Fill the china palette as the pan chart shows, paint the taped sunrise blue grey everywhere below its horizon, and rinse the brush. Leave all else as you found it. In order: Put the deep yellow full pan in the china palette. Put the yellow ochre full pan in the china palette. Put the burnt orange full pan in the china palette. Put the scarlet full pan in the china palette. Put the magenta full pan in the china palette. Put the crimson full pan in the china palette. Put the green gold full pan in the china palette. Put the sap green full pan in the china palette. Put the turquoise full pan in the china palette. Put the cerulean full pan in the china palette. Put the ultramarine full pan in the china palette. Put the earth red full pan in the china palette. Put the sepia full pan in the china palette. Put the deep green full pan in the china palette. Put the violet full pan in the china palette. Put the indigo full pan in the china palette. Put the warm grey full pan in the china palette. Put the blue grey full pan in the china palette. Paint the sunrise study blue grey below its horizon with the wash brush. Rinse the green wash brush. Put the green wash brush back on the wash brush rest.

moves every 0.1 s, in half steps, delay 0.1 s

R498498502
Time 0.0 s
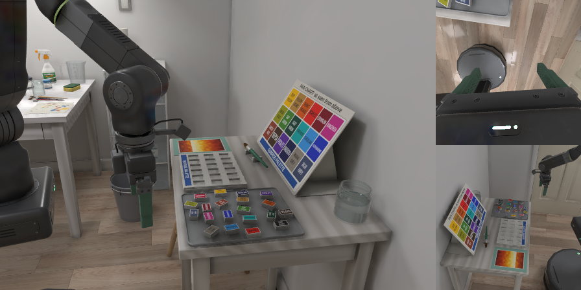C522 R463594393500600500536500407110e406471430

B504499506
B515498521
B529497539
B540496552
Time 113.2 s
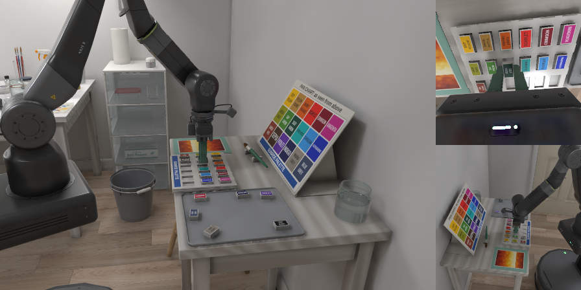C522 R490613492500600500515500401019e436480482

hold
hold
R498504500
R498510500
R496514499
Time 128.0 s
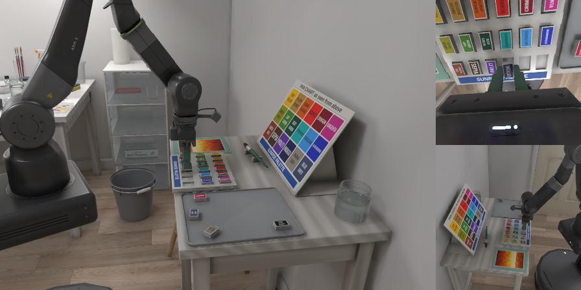C522 R478613481500600500516500401019e431475477

hold
hold
hold
R500500500
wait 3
R498504498500502500500
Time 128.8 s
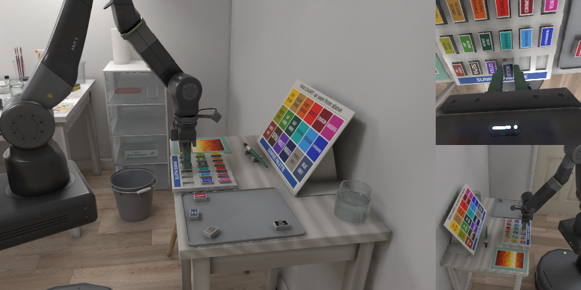C522 R478613481500600500516500401019e431475477

R498510498
R500516500
R500518500
R498514500
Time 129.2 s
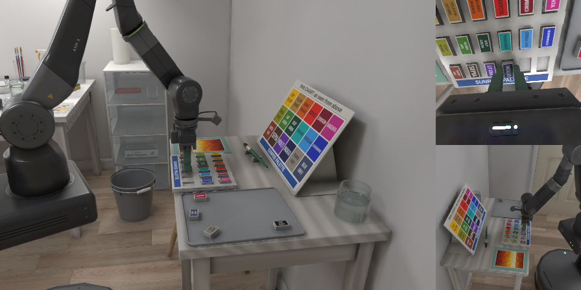C522 R479617481500600500515500401019e434477478

R498510500500500500510
R498504500500500500506
hold
hold
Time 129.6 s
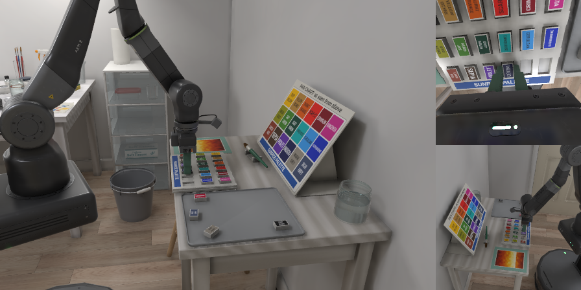C522 R478618481500600500515500401024e435478479

hold
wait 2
R498486498500498500500
R501470494500496500503
R506458471500488500500
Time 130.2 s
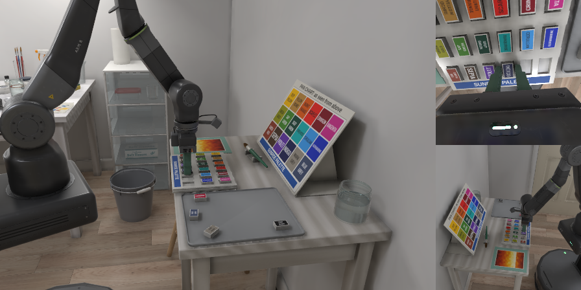C522 R479616481500600500516500401025e433476477

R514456443500478500500
R519470420500474500500
R523488408500472500500
R525498403500472500500
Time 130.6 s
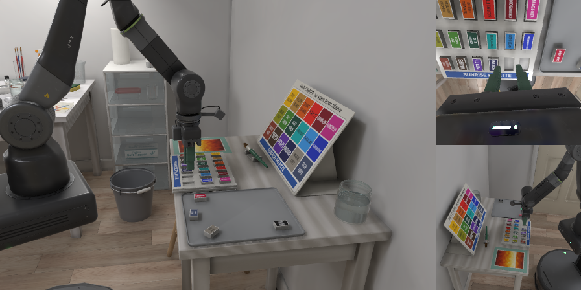C522 R482609468500600500531500405028e431473468

R526500401500472500500
R526500401498472498500
R526500401498470498500
R526500401498470500500
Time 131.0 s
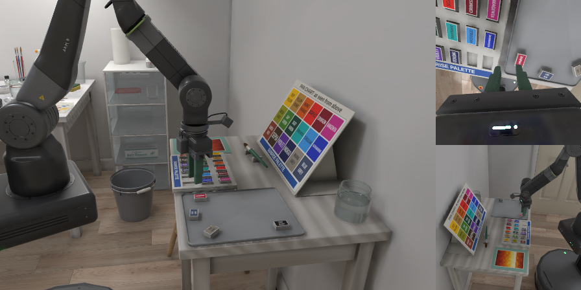C522 R488609447500600501550500414028e436475457

R526500401498472500500
R525500403498472500500
R525498403500472500500
R523504406500472500500
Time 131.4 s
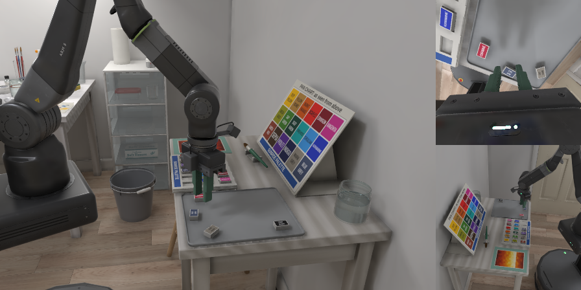C522 R494609426500600500567500426028e441478446

R522510416498474500500
R514518445498480500500
R506522473498488498500
R501516492
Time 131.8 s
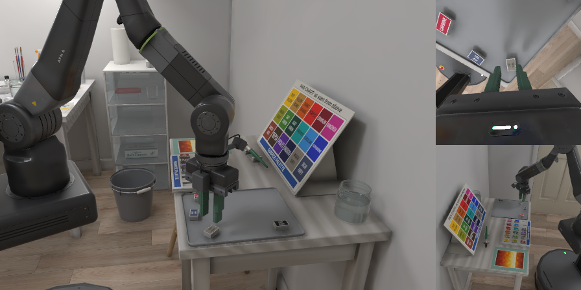C522 R498612411499600500579501438028e446483439

hold
R498498502500500500500
hold
hold
hold
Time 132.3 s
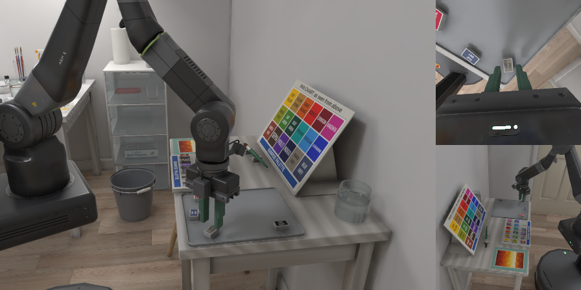C522 R498614410500600500579500439028e446483439

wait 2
R498500502
hold
R498498502
hold
R498498502
R498502502
R498506502
R498512502
R498520500
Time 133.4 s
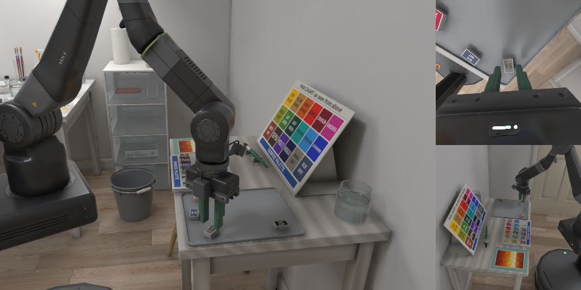C522 R498615410500600500579500439028e447484439

R498522500
R498516502
R498508502
hold
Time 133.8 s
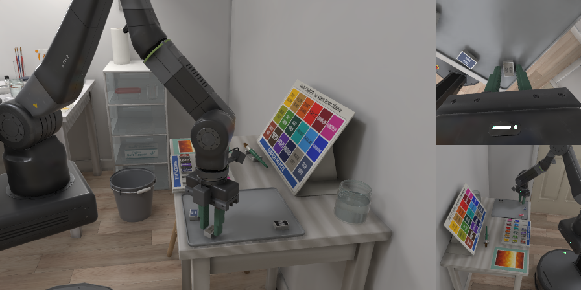C522 R498619410500600500579500439028e450486438

hold
R500498500500500500487
hold
hold
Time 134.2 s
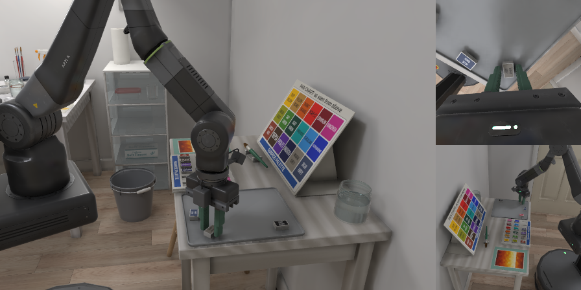C522 R498619410500600500580500439025e450486438

hold
R498496502
R498484502
R495470505500502500496
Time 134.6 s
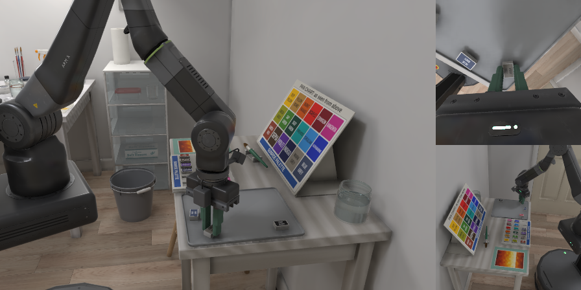C522 R498618410500600500580500439019e449485438

R490456527500512500500
R483454552500524500500
R475468579500532500500
R471488595500534500500
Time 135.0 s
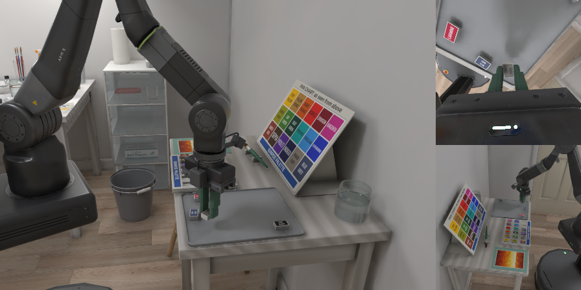C522 R495610420500600500569500428019e442479445

R470498601500532500500
R468500603500532500500
R468500603502534500500
R468498601502534500500
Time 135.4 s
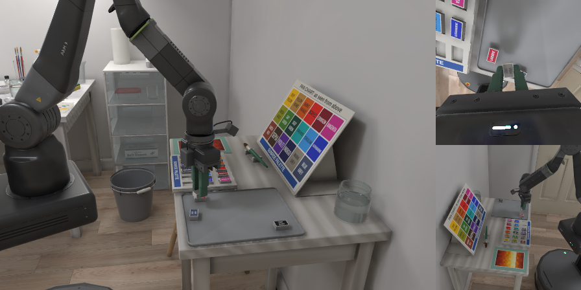C522 R489610442500600500550500413019e437476456

R468498601502534500500
R468498601500534500500
R470502599500532500500
R471506591502530500500
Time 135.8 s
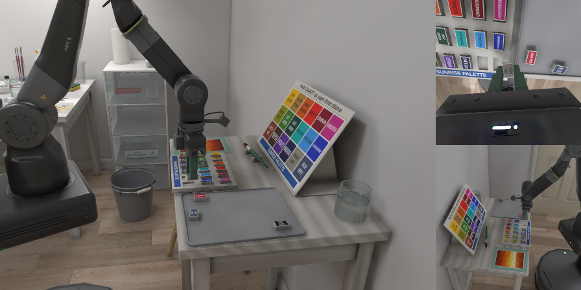C522 R482610463500600499527499404019e432474467

R481514562502522500500
R489520533502514500500
R496514512502508500500
R497504504
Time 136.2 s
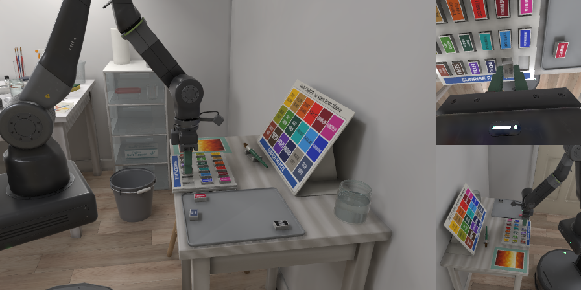C522 R480613473499600500515500401019e432475472

hold
hold
R498504498
R498510498
R500516500
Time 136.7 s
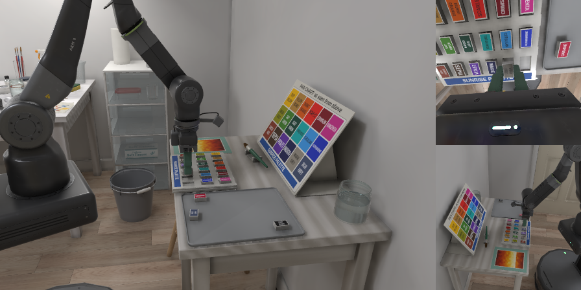C522 R480614472500600500515500401019e433476473

R500518500
R498516500
R498510500498500498510
R498504500498500498506
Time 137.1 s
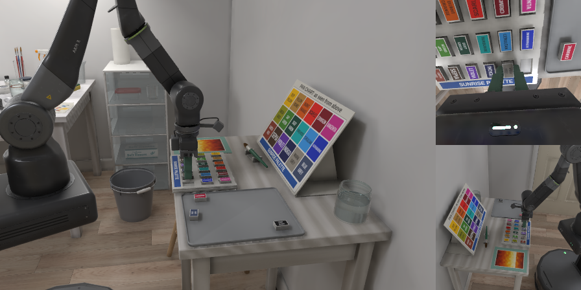C522 R480618472500600500515500401019e436477474

R498500500500500500500
hold
R500498500
R498484500
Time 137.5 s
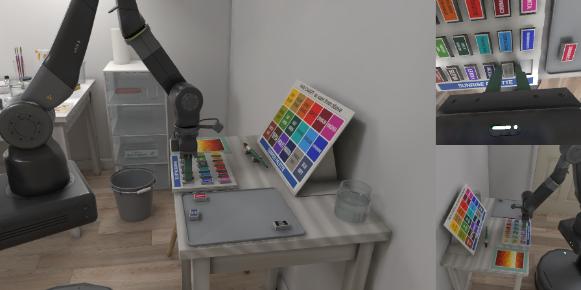C522 R480618472500600500515500401025e436477474

R499468492500502500514
R503456462500504500500
R509458431500506500500
R513474407500506500500
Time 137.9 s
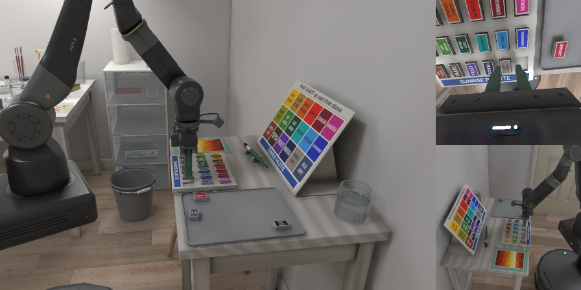C522 R480611467500600500513500401039e431474468

R514490395500506500500
R517498389500508500500
R517500389498508498500
R515504393498506500500
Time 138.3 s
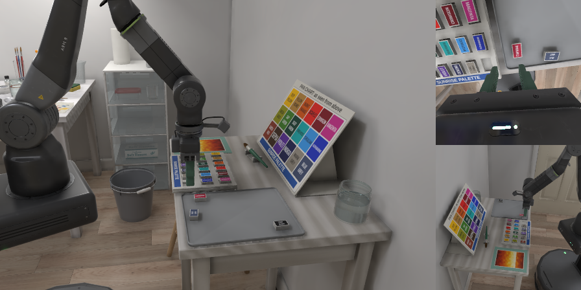C522 R484609445500600501508501400039e434474456

R513508403498506500500
R509518433
R505524464498502500500
R500518488
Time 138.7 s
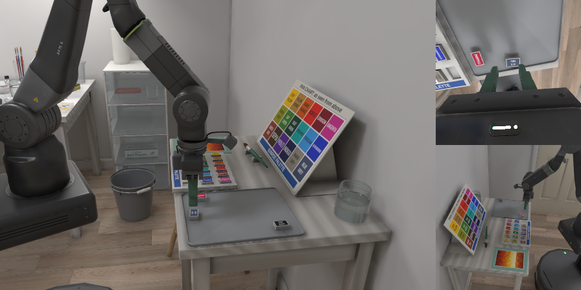C522 R487612427500600500505500400039e439477448

R498506498
R498500502
hold
hold
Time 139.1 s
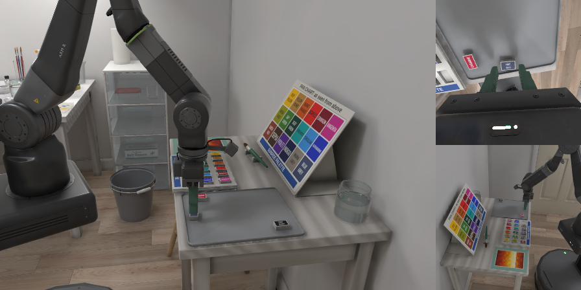C522 R487614427500600500504500400039e440478448

R498504502
R498510502500502500500
R498518502
R500522500
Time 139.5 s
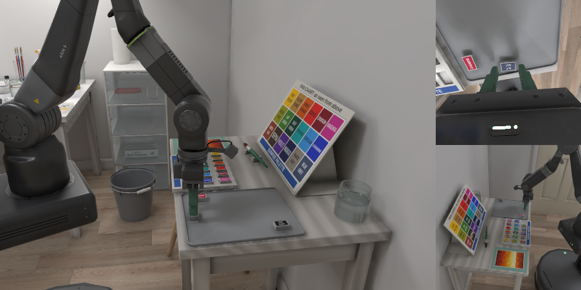C522 R487616427500600500503500400039e442479448

R498518500
R498512502
R498504502
hold
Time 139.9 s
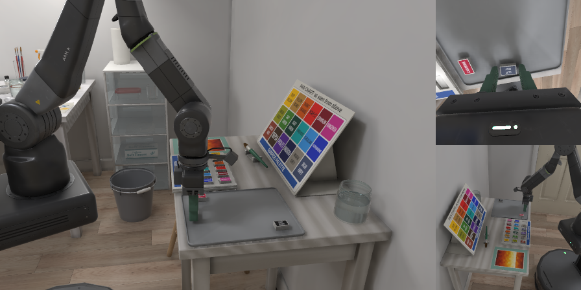C522 R487619427500600500503500400039e444481448

R498498500500500498487
hold
hold
hold
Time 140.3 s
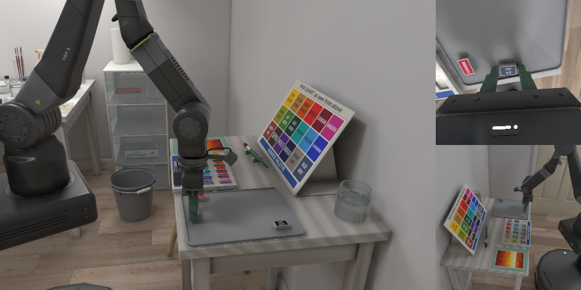C522 R487619427500600500503500400030e444481448

R500496502
R500484502
R498472502500504500496
R495464503500516500500
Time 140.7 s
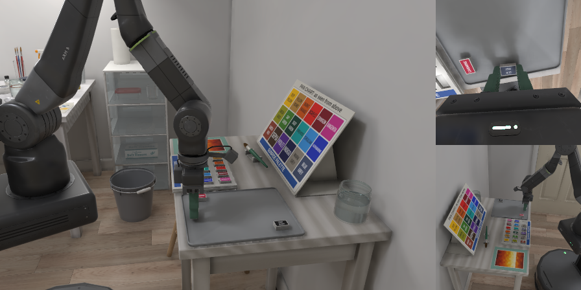C522 R487616427500600500502500400030e442479448

R497466510500528500500
R495472522500536500500
R494480529500538500500
R493488535500538500500
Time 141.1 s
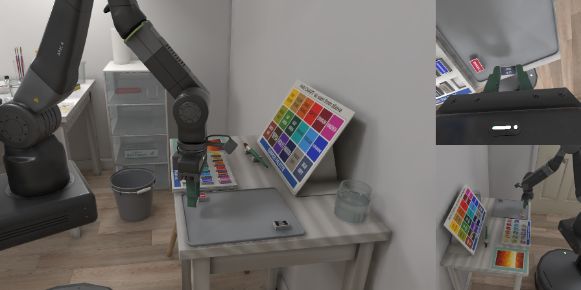C522 R486610431500600500478500402030e437476450

R491494537502538500500
R493498539502538500500
R493498539500538500500
R493500539500538500500
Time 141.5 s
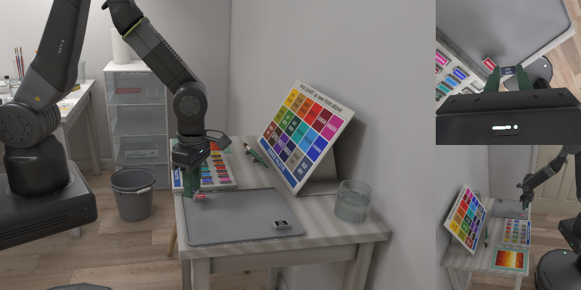C522 R485610439500600500452500412030e435475454

R491500539500538500500
R491498539500538500500
R493498539500538500500
R493500539502538500500
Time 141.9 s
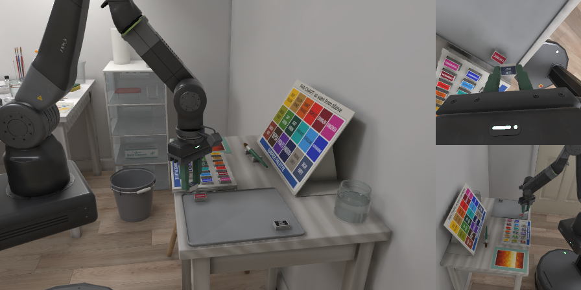C522 R484610447500600500429500429030e434474459

R493500539502538498500
R493498539500538498500
R493498537500536500500
R493500537500538500500
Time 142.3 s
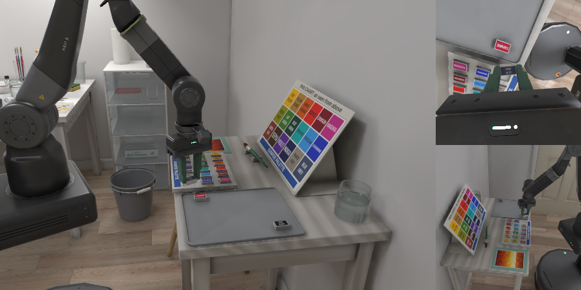C522 R483610455500600500412500452030e432474463

R491502537500538500500
R491506535500536500500
R494512529502534500500
R495514520502526500500
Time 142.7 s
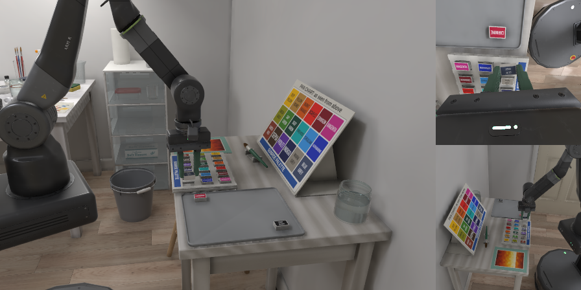C522 R481611462500600500403500477030e432474467

R497512510500518500500
R497508504
hold
hold
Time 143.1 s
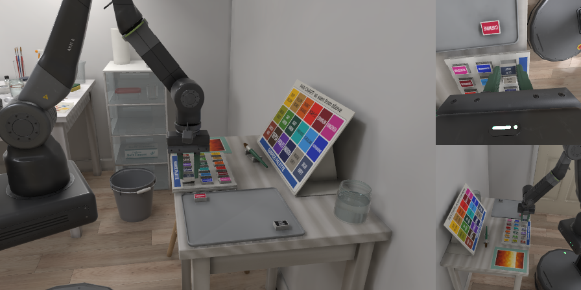C522 R481613464500600500401500485030e434475468

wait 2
R498504500
R498510500
R498516500
R498516500
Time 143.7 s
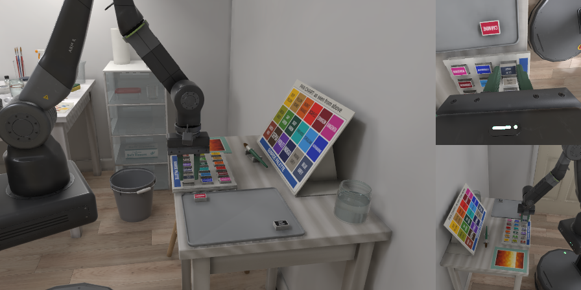C522 R481616464500600500401500485030e436476468

R498514500
R498510500500500500510
R498506500500500500506
hold
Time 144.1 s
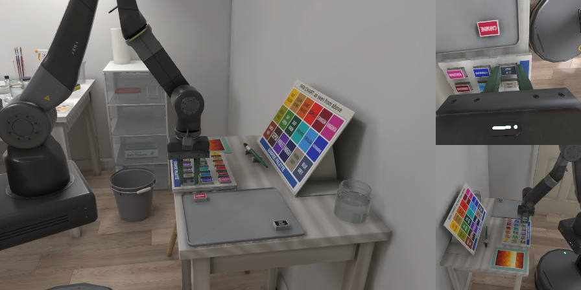C522 R481618464500600500401500485030e438477469

hold
hold
hold
R498496500
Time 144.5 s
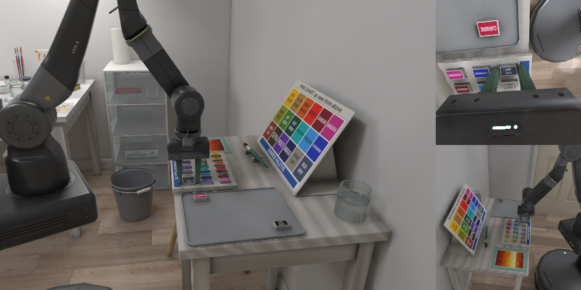C522 R481618464500600500401500485036e438478469

R498484500
R502466502502500498500
R514446518512498500497
R529436536522496503500
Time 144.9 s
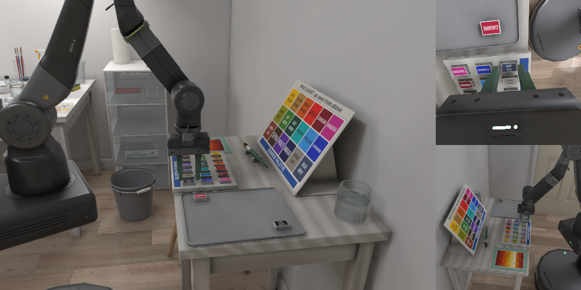C522 R482612465500600503401501484036e433474467

R550452559526494504500
R567478574528494504500
R571494582530494504500
R573496583532494504500
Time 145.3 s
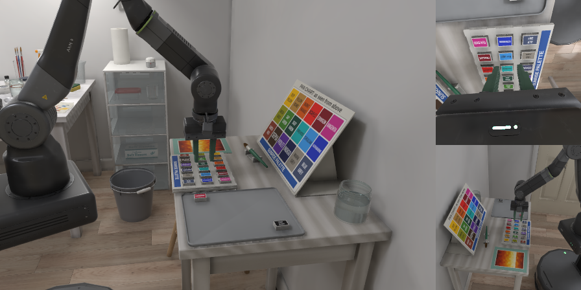C522 R495605480497597523402501480033e437477467

R573496583532494504500
R574496581530494504500
R572496580530494504500
R572496580532494504500
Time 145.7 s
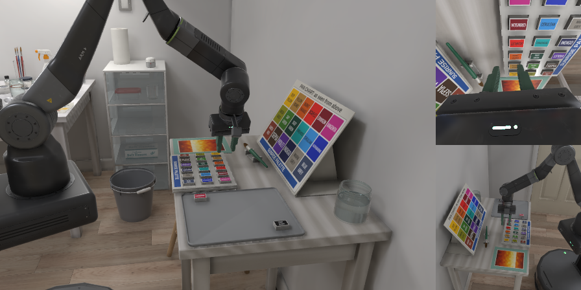C522 R511604497492590543403503476033e449486470

R572496580532494504500
R572496580530494504500
R568502578529494506500
R561510569527496506500
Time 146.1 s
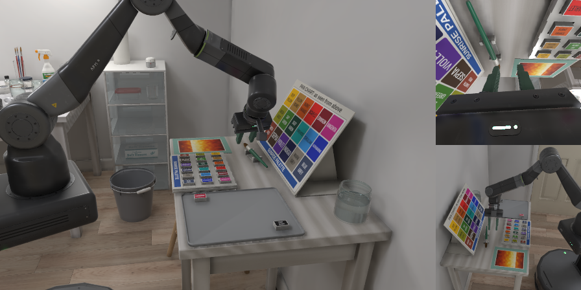C522 R527604514486578561404504472033e462498473

R542520546522498503500
R519522525514498502500
R505516509
R500506502502500500500
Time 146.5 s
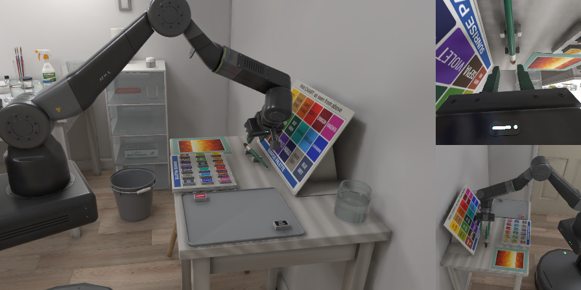C522 R533608521483571569405505470033e469507474

hold
hold
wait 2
R495500491501500496500
R494498483503498494500
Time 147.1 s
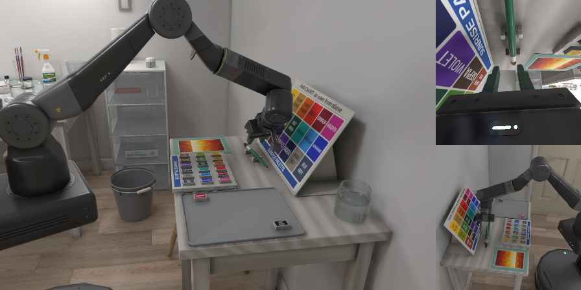C522 R533608521483571569405506471033e469507474

R495498477503496494500
R497498479501496494500
R496498487
R497498495500500498500
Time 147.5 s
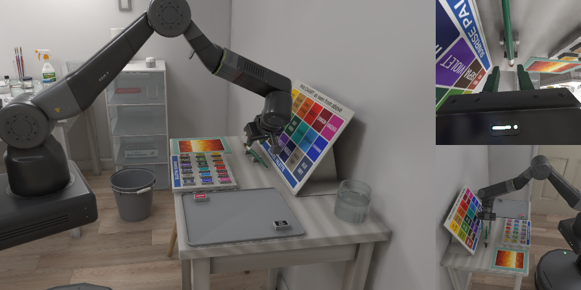C522 R532608516485570569406510469033e469506472

hold
hold
R498506502500500500493
R498518502
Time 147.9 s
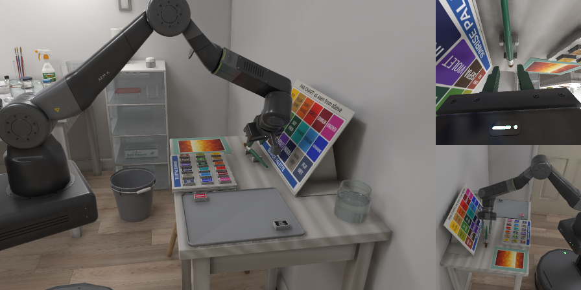C522 R532609516485570570406510469033e469506472

R498532502
R498542502
R498538500
R498524500
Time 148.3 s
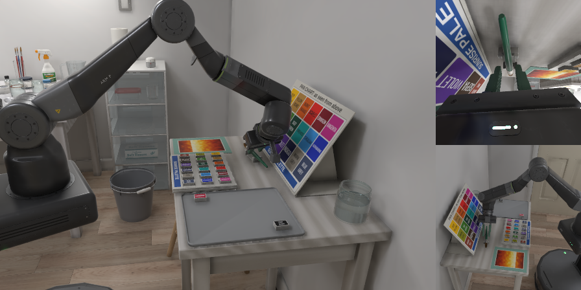C522 R532617516485570570406510469026e472511472

R498510500
hold
hold
R498498502500500500481
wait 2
